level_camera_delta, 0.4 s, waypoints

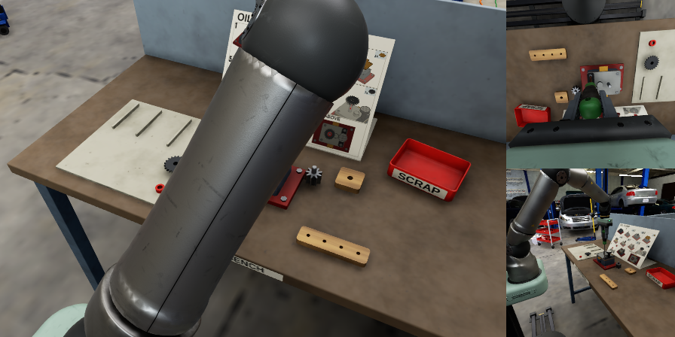R 37 494 655, 0 100 0, -92 0 40, 33. Camera 741, -1 70 71, 100 1 0

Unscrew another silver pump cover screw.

R500500501500605500467
